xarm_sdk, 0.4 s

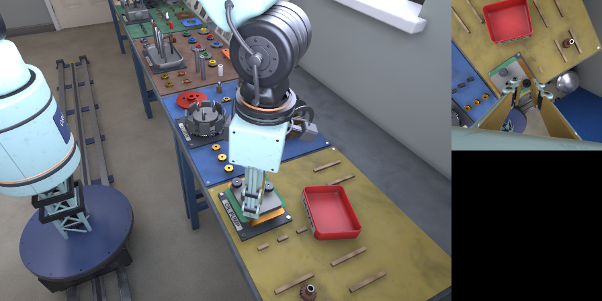R 541 -637 90, 0 0 -100, -64 -76 0, 24. Camera 344 -944 584, 29 66 -69, 92 -40 0
arm.set_servo_cartesian([541.2, -637.1, 90.1, -180.0, 0.0, -40.1])
arm.set_gripper_position(118)

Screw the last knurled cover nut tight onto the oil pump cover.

arm.set_servo_cartesian([541.3, -637.2, 90.2, -180.0, 0.0, -79.2])
arm.set_gripper_position(89)
